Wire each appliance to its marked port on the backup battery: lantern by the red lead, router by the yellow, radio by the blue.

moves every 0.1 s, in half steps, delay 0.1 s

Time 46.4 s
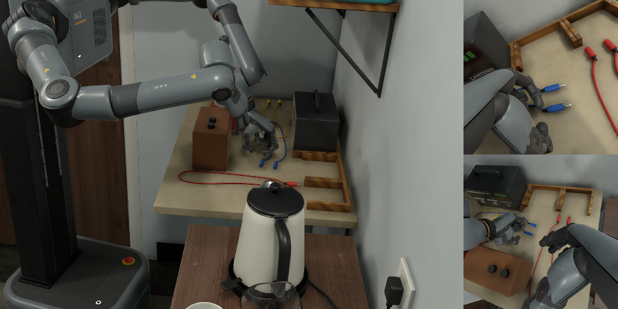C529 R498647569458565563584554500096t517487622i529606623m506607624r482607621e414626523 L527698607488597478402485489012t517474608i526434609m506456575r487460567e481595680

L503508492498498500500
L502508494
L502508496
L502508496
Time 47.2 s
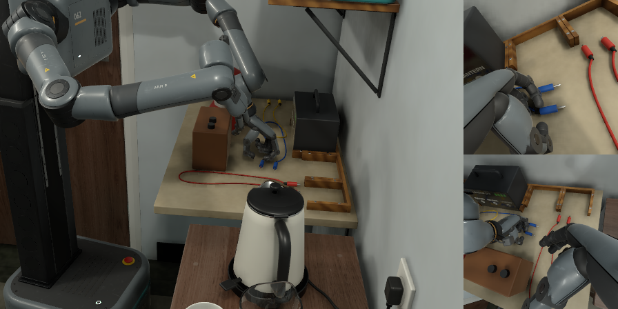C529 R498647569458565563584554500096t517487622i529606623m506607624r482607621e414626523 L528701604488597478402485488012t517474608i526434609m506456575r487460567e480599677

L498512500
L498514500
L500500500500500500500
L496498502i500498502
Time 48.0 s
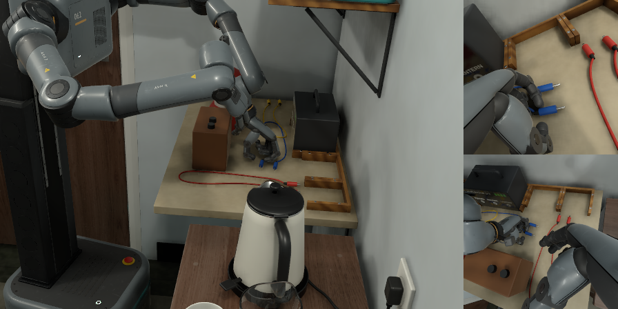C529 R498647569458565563584554500096t517487622i529606623m506607624r482607621e414626523 L529702604489597477402485487012t517474608i526434609m506456575r487460567e480599677

L500500500500500502500
L498504500
L498506500
L498508500
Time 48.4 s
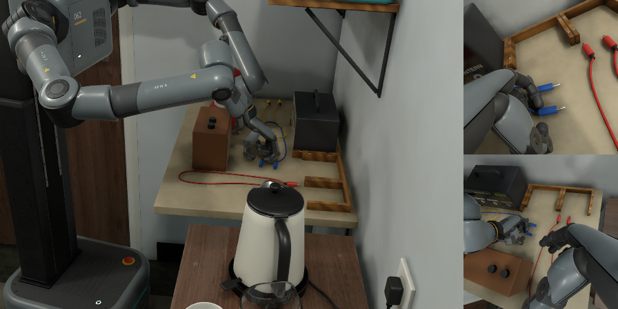C529 R498647569458565563584554500096t517487622i529606623m506607624r482607621e414626523 L529702604488597477402485487012t517474608i526434609m506456575r487460567e480600677

L500508500
L500508500
L500508500
L500508502
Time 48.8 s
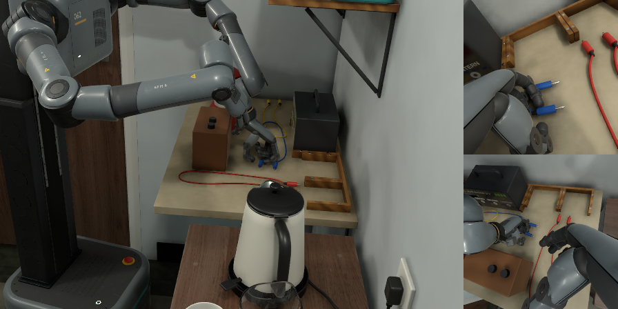C529 R498647569458565563584554500096t517487622i529606623m506607624r482607621e414626523 L529704604488597477402485487012t517474608i526435609m506456575r487460567e480601677

hold
L500500500i500498501
hold
hold
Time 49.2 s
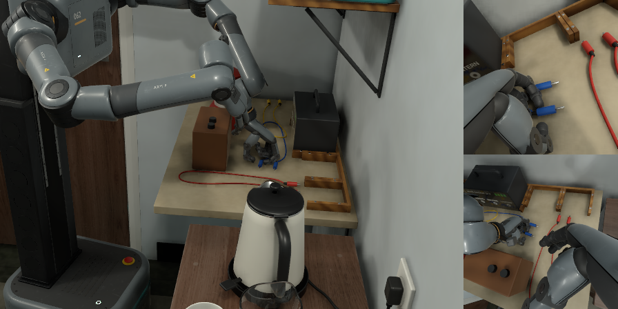C529 R498647569458565563584554500096t517487622i529606623m506607624r482607621e414626523 L529704604488597477402485487012t517474608i526435609m506456575r487460567e480601677

hold
Li500498501
hold
Lt500495500i500504501
Li500505500
L502502500
L502502500i499505500
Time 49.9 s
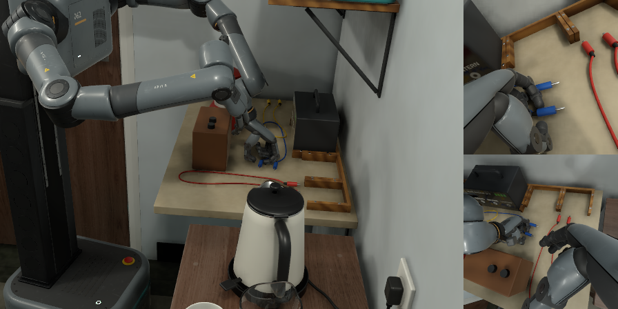C529 R498647569458565563584554500096t517487622i529606623m506607624r482607621e414626523 L529704604488597477402485487007t517471608i525437609m506456575r487460567e480601677

L502500500t500499500i499505500
L502500498t500499500i500505500
L504500498t500497500i500505500
Lt500496500i500505500
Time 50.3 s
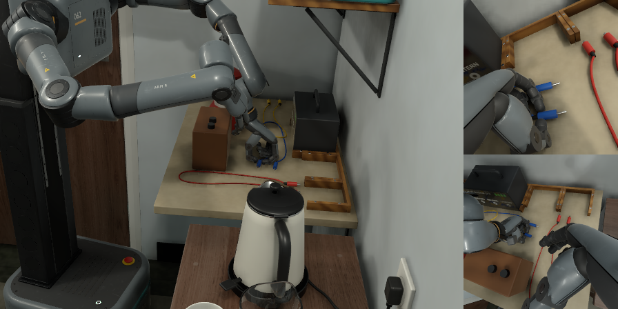C529 R498647569458565563584554500096t517487622i529606623m506607624r482607621e414626523 L529704604488597477402485487002t517468608i525443609m506456575r487460567e480602677

L500500500t501496498i500504498m500500499r500500499
L500502500t502489494i499510493m500500497r500500497
Lt503482490i499515488
Lm500500497r500500497
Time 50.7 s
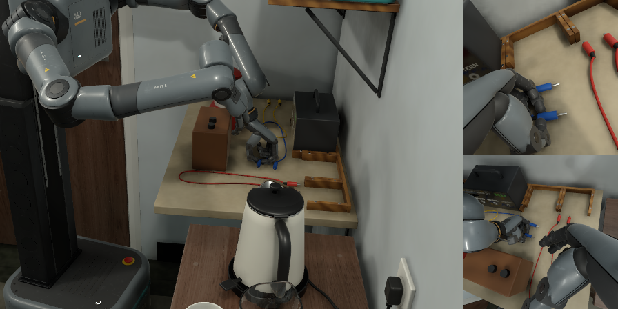C529 R498647569458565563584554500096t517487622i529606623m506607624r482607621e414626523 L530704604488597477402485487000t517467608i525446609m506456574r487459566e480602676

L500502500t504481490i499517488m500500497r500500497
Lm500500497r500500497
Lt505483492m500500497r500500497
Lm500500497r500500497
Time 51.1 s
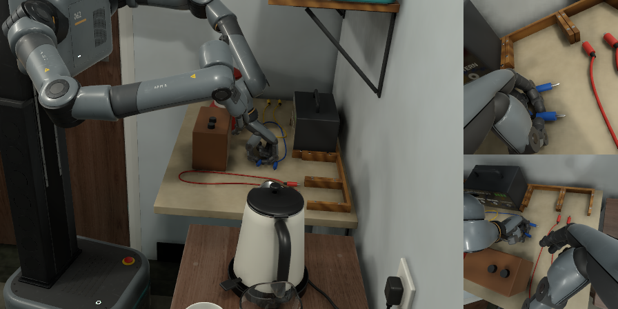C529 R498647569458565563584554500096t517487622i529606623m506607624r482607621e414626523 L530704604488597477402485487000t515465606i525446608m506456570r487459562e480602676

hold
Lt506483491m500500497r500499497
hold
Lm500500497
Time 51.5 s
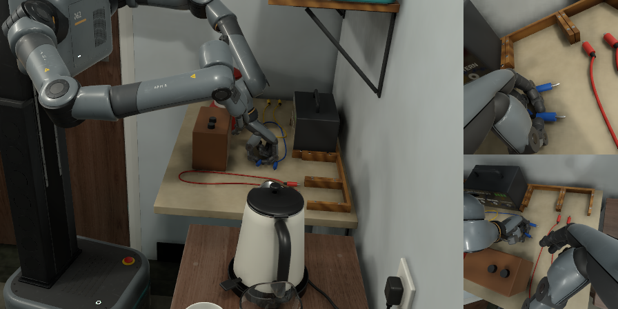C529 R498647569458565563584554500096t517487622i529606623m506607624r482607621e414626523 L530704604488597477402485487000t515465607i525446609m506456567r487459559e480602676

Lr500499499
L500490504
L501464516500496500500m500499499r500499499
L501446538500482500500
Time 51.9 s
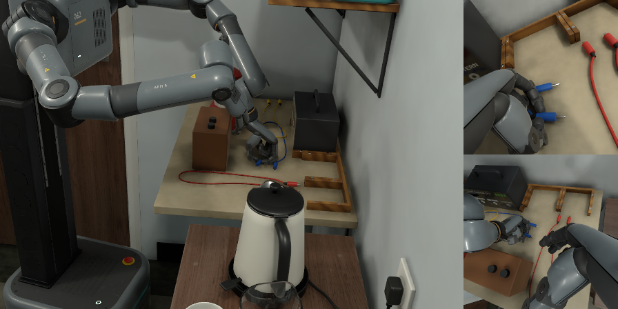C529 R498647569458565563584554500096t517487622i529606623m506607624r482607621e414626523 L530704604488597477402485487000t515465607i525446609m506456564r487458557e480601677

L501456570502456500500
L502474588502434500500
L502486586502426500500
L502492578502426500500
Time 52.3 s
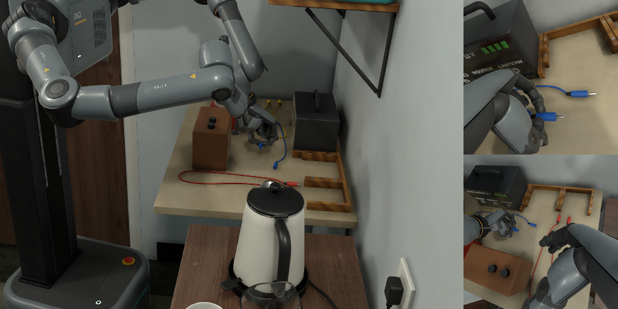C529 R498647569458565563584554500096t517487622i529606623m506607624r482607621e414626523 L530695617495597475410485458000t515465607i525446609m506455564r486457556e481592684

L501494572502426502500
L501494568502424502500
L501494566502424500500
L499494568502426500500
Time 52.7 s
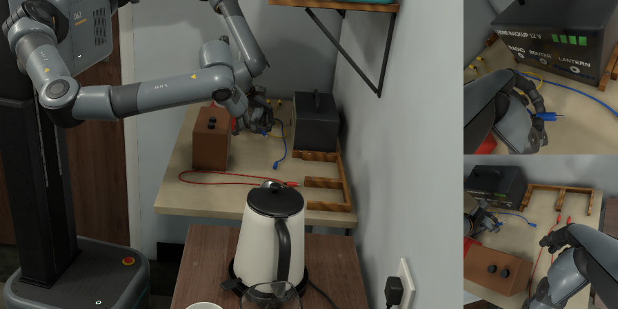C529 R498647569458565563584554500096t517487622i529606623m506607624r482607621e414626523 L531693634509597477447485417000t515465607i525446609m506455564r486457556e480591687

L501494570500426500500
L503494572500428500500e501506512
L502492576500428502500
L502492576500436502500
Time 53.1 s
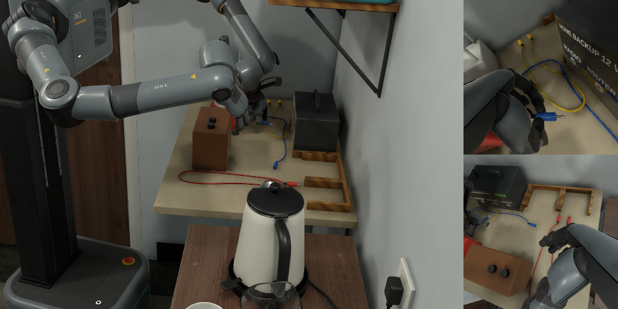C529 R498647569458565563584554500096t517487622i529606623m506607624r482607621e414626523 L532692649520597485500485401000t515465607i525446609m506455564r486457556e481592690

L503494568500452502500
L502494550502468500500
L500498524t508483492i499517487
L500500506
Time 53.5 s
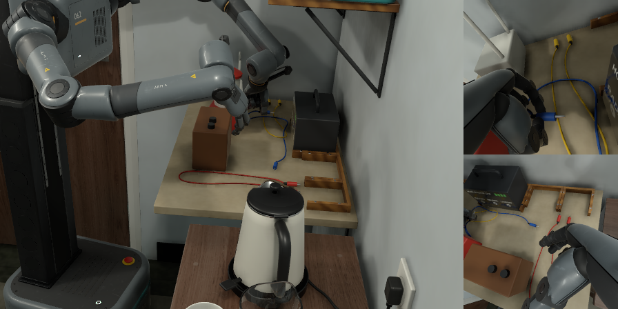C529 R498647569458565563584554500096t517487622i529606623m506607624r482607621e414626523 L532690664523597493537485408000t515465607i525446609m506455564r486457556e480593696

L500500500500500500500
hold
L500500500
hold
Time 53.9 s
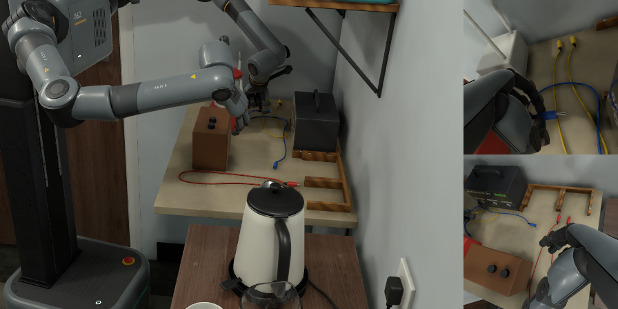C529 R498647569458565563584554500096t517487622i529606623m506607624r482607621e414626523 L532690665523597494538485409000t517465607i525446609m506455564r486457556e480594696

hold
hold
hold
hold
